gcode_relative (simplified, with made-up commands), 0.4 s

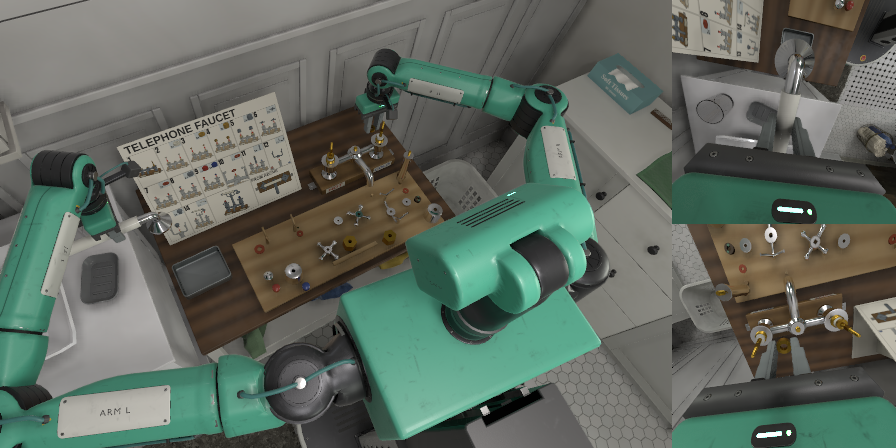R 677 -185 220, -1 0 -100, -9 100 1, 20. L 506 498 343, 0 0 -100, -99 -13 0, 23. Base. Camera -6 270 1141, 41 -23 -88, -38 -92 7

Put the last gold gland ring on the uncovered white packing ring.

T1 G91 G1 X26.3 Y-51.3 Z15.0 A0.0 B0.0 C0.0 S0.0
T2 G91 G1 X0.0 Y0.0 Z0.0 A0.0 B0.0 C0.0 S0.0
